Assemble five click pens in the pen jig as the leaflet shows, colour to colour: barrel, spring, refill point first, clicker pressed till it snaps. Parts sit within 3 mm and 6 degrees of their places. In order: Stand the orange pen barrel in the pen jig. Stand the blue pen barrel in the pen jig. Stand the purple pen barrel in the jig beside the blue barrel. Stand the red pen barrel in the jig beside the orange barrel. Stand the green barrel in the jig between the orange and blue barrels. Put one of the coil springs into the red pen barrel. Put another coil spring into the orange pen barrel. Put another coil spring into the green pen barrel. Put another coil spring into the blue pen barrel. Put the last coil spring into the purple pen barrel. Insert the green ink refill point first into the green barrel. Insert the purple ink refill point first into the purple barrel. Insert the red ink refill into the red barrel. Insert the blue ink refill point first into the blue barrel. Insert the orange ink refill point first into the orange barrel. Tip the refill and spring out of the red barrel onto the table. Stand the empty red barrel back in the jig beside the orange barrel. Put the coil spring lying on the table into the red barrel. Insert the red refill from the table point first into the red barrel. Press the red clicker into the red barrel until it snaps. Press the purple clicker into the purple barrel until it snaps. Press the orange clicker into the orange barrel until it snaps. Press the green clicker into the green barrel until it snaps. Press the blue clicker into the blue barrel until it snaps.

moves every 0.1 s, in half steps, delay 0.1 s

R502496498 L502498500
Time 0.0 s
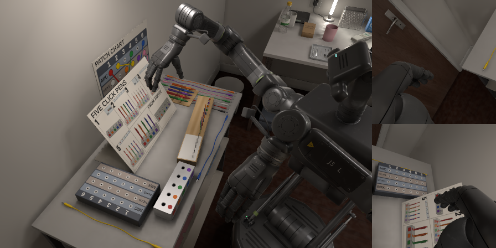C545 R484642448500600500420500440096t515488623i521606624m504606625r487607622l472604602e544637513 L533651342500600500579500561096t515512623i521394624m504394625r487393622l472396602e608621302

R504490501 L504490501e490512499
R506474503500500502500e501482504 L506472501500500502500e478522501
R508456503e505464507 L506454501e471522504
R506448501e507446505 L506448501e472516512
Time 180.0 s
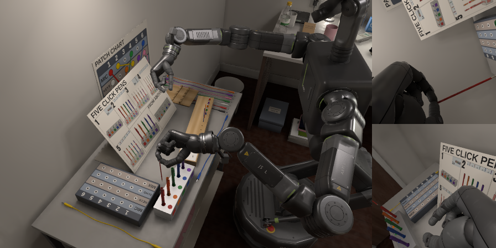C545 R482660462533553422406517471004t515533624i516561625m506543575r490540566l479539560e559647539 L480660374423529444559500419000t518461606i519448608m507456564r490457557l478459552e589665336

L503516496
hold
hold
hold
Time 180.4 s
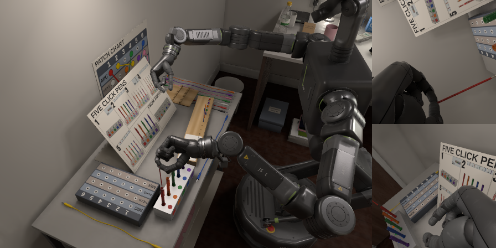C545 R482660462533553422406517471004t515533624i516561625m506543575r490540566l479539560e559647539 L480663372424529442560499420000t518461606i519448608m507456564r490457557l478459552e591665336

L504498503500500502500
L503502505499500506500
L504508503
L504514503
L504522501
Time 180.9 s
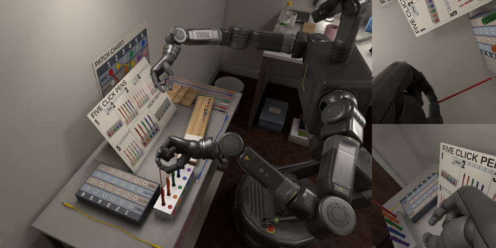C545 R482660462533553422406517471004t515533624i516561625m506543575r490540566l479539560e559647539 L480664373423527442560501420000t518461606i519448608m507456564r490457557l478459552e591666336

L502532502
L502550502
L502564502
L504570503
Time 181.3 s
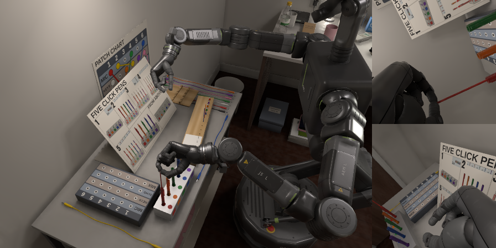C545 R482660462533553422406517471004t515533624i516561625m506543575r490540566l479539560e559647539 L480671373423527442560501420000t518461606i519448608m507456564r490457557l478459552e593667336

L504568503
L504556503t500497499
L502538502
L502518502
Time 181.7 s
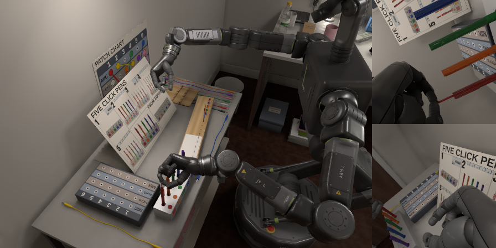C545 R482660462533553422406517471004t515533624i516561625m506543575r490540566l479539560e559647539 L480685373423527442560501420000t518461606i519448608m507456564r490457557l478459552e595672336

hold
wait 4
L502496500
hold
Li501505496
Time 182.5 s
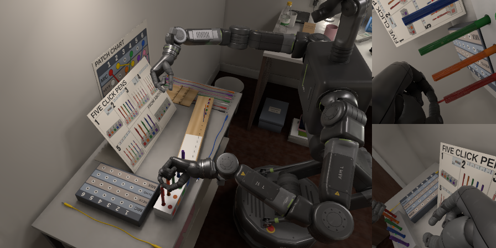C545 R482660462533553422406517471004t515533624i516561625m506543575r490540566l479539560e559647539 L480688373423527442560501420000t518461606i519448608m507456564r490457557l478459552e595674337

hold
hold
L502500500
L502504500
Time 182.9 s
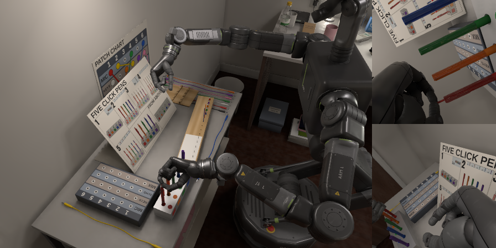C545 R482660462533553422406517471004t515533624i516561625m506543575r490540566l479539560e559647539 L480687373423527442560501420000t518461606i519448608m507456564r490457557l478459552e595674337

L502508502
L502510502
hold
hold
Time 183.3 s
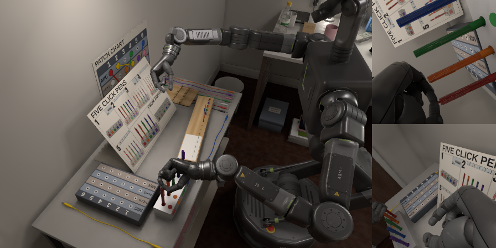C545 R482660462533553422406517471004t515533624i516561625m506543575r490540566l479539560e559647539 L480690372423527442560501420000t518461606i519448608m507456564r490457557l478459552e595674337

hold
Lt500498499i501504497
L502498502t500499500i500501499
Lt500501500i500499500
Lt500502500
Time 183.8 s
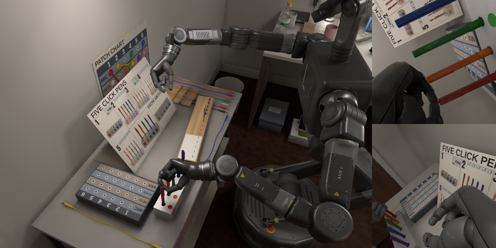C545 R482660462533553422406517471004t515533624i516561625m506543575r490540566l479539560e559647539 L480690372423527442560501420000t518461606i519448608m507456564r490457557l478459552e595675337

Lt500503500i500498500
Lt500506500i499492500m500501503r500501502l500501502
L504498503t500503500i499493500m500500506r500502504l501502503
Lm500501507r500503504l501502503
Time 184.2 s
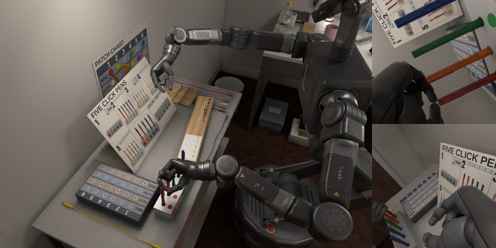C545 R482660462533553422406517471004t515533624i516561625m506543575r490540566l479539560e559647539 L480690372423527442560501420000t518465606i519445608m507456565r490458558l478459552e595675337

Lm499500506r500502504l501502503
Lm499501503r500501503l501501503
Lm500500502l500500502
Lm500500502r500500502l500500502
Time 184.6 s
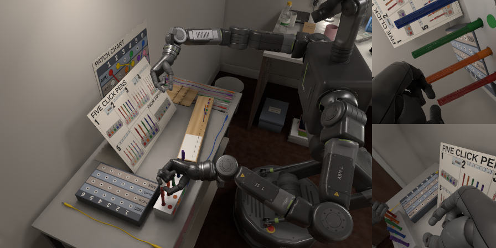C545 R482660462533553422406517471004t515533624i516561625m506543575r490540566l479539560e559647539 L480690373423527442560501420003t517466606i518440608m506457572r490461563l479462557e595675337

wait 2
L502494502r500499501l500499501
L503478505
L506464513500504500500
L517464539500512500500
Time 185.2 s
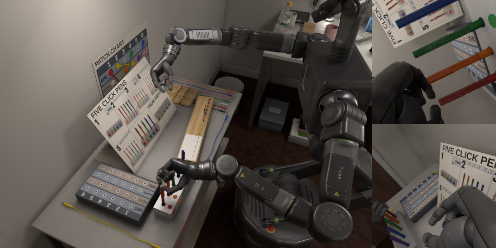C545 R482660462533553422406517471004t515533624i516561625m506543575r490540566l479539560e559647539 L480690373423527442560501420003t518466606i518440608m506457574r490460565l479461559e595674337

L528474564500520500500
L536482588500528500500
L539482598500532500500
L540480602500534500500
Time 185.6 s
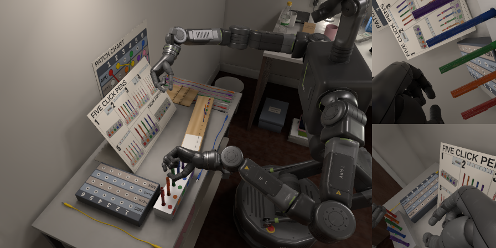C545 R482660462533553422406517471004t515533624i516561625m506543575r490540566l479539560e559647539 L483684382418528450552501415003t518466606i518440608m506457574r490460566l479461559e595672336

L542482605500534498500
L542482603500534500500
L542482605500536500500
L540484606500536500500
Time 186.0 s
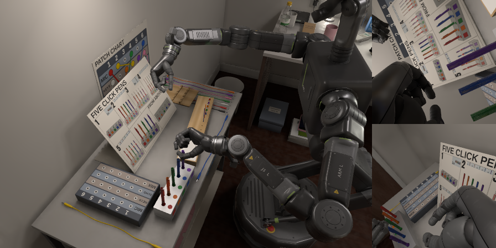C545 R482660462533553422406517471004t515533624i516561625m506543575r490540566l479539560e559647539 L492681405408528472529500404003t518466606i518440608m506457574r490460566l479461559e593672337

L538488604500534498500
L540496604500534498500
L540504604500534500500
L540516602500536500500
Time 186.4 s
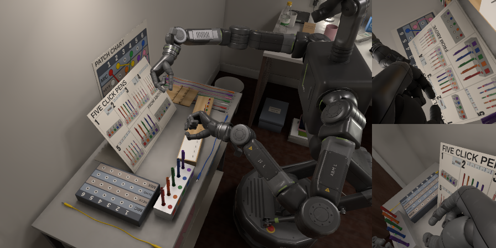C545 R482660462533553422406517471004t515533624i516561625m506543575r490540566l479539560e559647539 L499679426404529494506500400003t518466606i518440608m506457574r490460566l479461559e587674340

L539522600500536500500
L539526600500534500500
L537528600500534500500
L538530602500534498500
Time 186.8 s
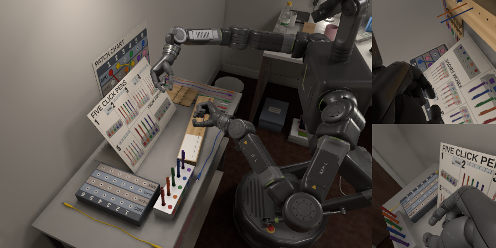C545 R482660462533553422406517471004t515533624i516561625m506543575r490540566l479539560e559647539 L507683447406528517482500402003t518466606i518440608m506457574r490460566l479461559e580678347

L537528600500534498500
L537528600500534500500
L535528596500534500500
L531528585500530500500
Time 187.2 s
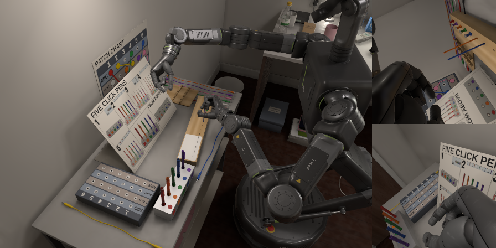C545 R482660462533553422406517471004t515533624i516561625m506543575r490540566l479539560e559647539 L514689468412529538460500408003t518466606i518440608m506457574r490460566l479461559e571681355

L525526568500524500500
L516528543500514500500
L509526519
L505516505500502498500
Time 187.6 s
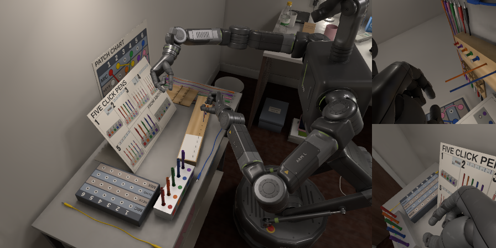C545 R482660462533553422406517471004t515533624i516561625m506543575r490540566l479539560e559647539 L519695482420529552446500416003t518466606i518440608m506457574r490460566l479461559e564681363

L504506501
hold
hold
hold
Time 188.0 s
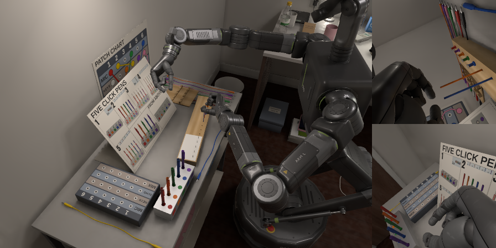C545 R482660462533553422406517471004t515533624i516561625m506543575r490540566l479539560e559647539 L519698483420529553445501417003t518466606i518440608m506457574r490460566l479461559e564682363

hold
L504506503498500502500
L504514503
L504518503
L502514502
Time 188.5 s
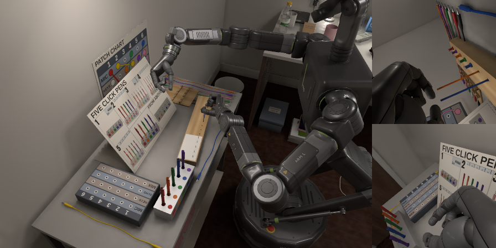C545 R482660462533553422406517471004t515533624i516561625m506543575r490540566l479539560e559647539 L519700483420529553445499417003t518466606i518440608m506457574r490460566l479461559e564683364

L502508502
hold
hold
hold
L504500501500502500500t500496500i501505500
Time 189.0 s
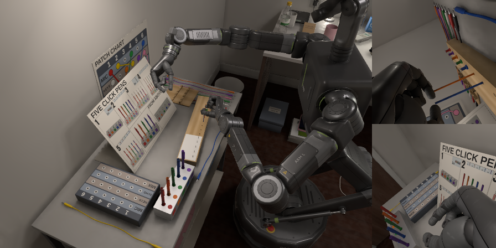C545 R482660462533553422406517471004t515533624i516561625m506543575r490540566l479539560e559647539 L519702483420529553445500417003t518466606i518440608m506457574r490460566l479461559e565684364

hold
L502500500t500496500i500505500
Li500505500
hold
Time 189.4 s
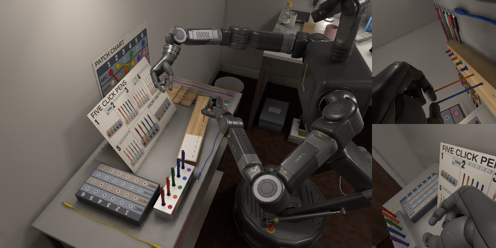C545 R482660462533553422406517471004t515533624i516561625m506543575r490540566l479539560e559647539 L520702483421529553444500417000t518462606i519445608m506457574r490460566l479461559e565683364

Lt500498500
Lt500497500i500502499
Lt500496500
L502498500502500502500t500499499i500503499
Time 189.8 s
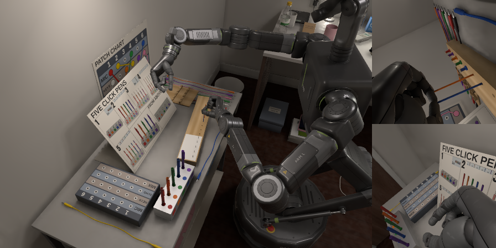C545 R482660462533553422406517471004t515533624i516561625m506543575r490540566l479539560e559647539 L520702483421529553444500417000t518460607i519447609m506457574r490460566l479461559e565683364

Lt500498497i501505497m500500498r500500498l500500498
L502498500500500500500m500500497r500500497
L502494500t501496498i501505497m500500497l501500497
L504480503m500500497r500500497
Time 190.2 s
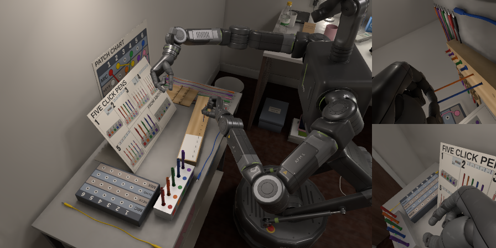C545 R482660462533553422406517471004t515533624i516561625m506543575r490540566l479539560e559647539 L520702483421529554444500417000t517461606i519448608m506457572r490460564l479461558e565683363

L504464501m500500497r500500497l501499498
L500452498500498500500m500500497l500500498
L495448493500496500500m500500497r500500497l500500498
L481452479500486500500
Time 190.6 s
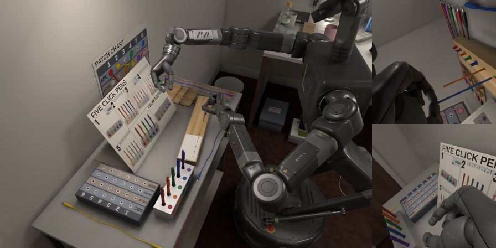C545 R482660462533553422406517471004t515533624i516561625m506543575r490540566l479539560e559647539 L520696483420529553444500417000t518461606i519448608m506457568r491460561l479460555e564681363

L467456461500478500500m500499498r499499498l500499498
L451456443500468500500
L441450433500462502500
L435446427500458502500m500499499r500498499l500499499
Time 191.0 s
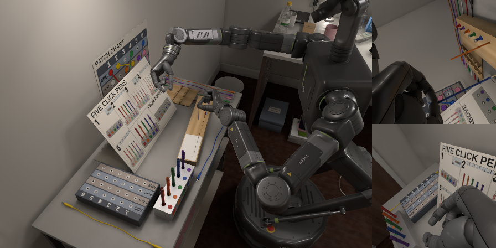C545 R482660462533553422406517471004t515533624i516561625m506543575r490540566l479539560e559647539 L513688475414529542456500410000t518461607i519448608m506456566r490459558l479460553e565680361

L433444426500456502500
L438446425500456500500
L442448425500458500500
L451452419500458500500
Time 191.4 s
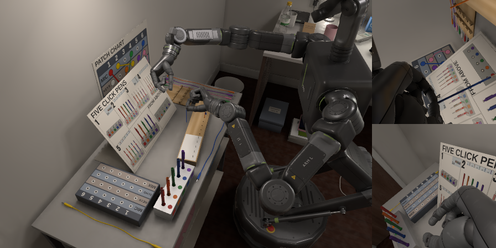C545 R482660462533553422406517471004t515533624i516561625m506543575r490540566l479539560e559647539 L499677460406529516484500401000t518461607i519448608m506455565r490458557l478459552e567680359

L463456414500456502500
L479458406500456502500
L491462402500458500500
L502466397498458500500
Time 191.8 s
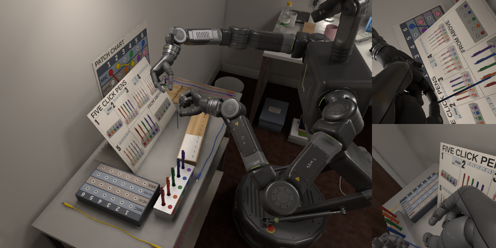C545 R482660462533553422406517471004t515533624i516561625m506543575r490540566l479539560e559647539 L491669441405529488513500401000t518461607i519448608m506455565r490457557l478459552e568678356

L506468394498456500500
L506468394500456500500
L504470398500458500500
L504480410498464500500
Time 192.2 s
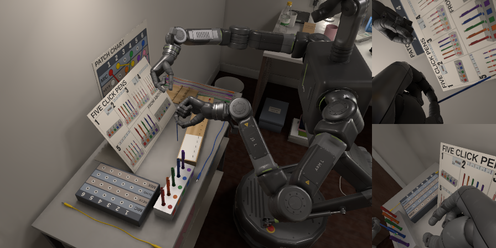C545 R482660462533553422406517471004t515533624i516561625m506543575r490540566l479539560e559647539 L491662418413529461541500409000t518461607i519448608m506455565r490457557l478459552e573675350

L504488424498470502500
L505508452500480500500
L503518480500490500500e511500491
L503516496
